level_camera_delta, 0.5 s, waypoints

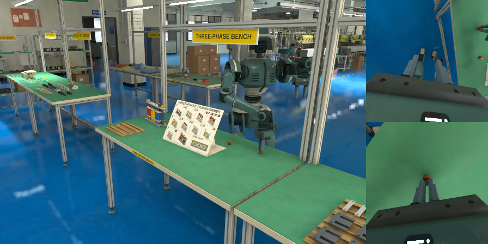R 475 665 1562, 0 100 0, 27 0 -96, 9. L 753 382 1748, 0 100 0, -99 0 -16, 43. Base. Camera 1506, 0 30 95, 100 0 0

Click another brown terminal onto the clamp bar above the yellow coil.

R393337528500527500492 L500500500 B500500500
